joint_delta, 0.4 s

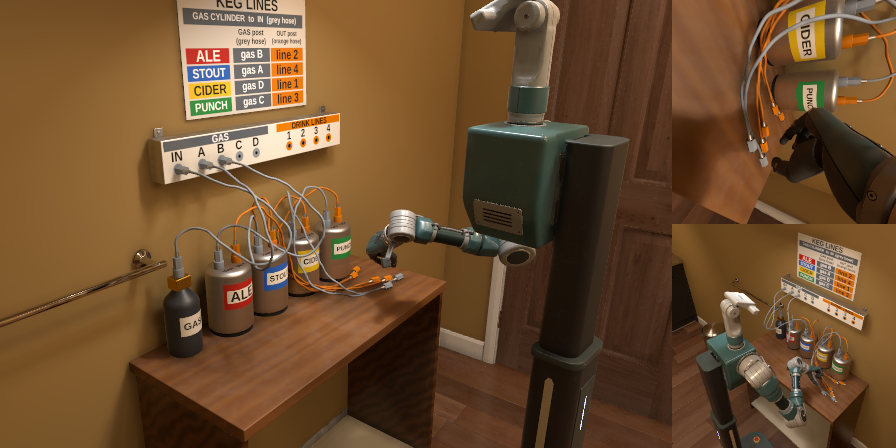R joints 19 23 -48 110 -19 -93 17, 494 -130 104, 10 -63 -77, 97 22 -6, 12, tips 15 27 124, 16 66 126, 6 43 74, -10 41 66, -22 39 59. Torso joints 785. Base. Camera -442 1031 727, 67 -67 -32, -71 -71 1

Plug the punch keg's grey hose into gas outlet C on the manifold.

R535417483335450443520501t500500500i500499500m500500500r500500499l501500500
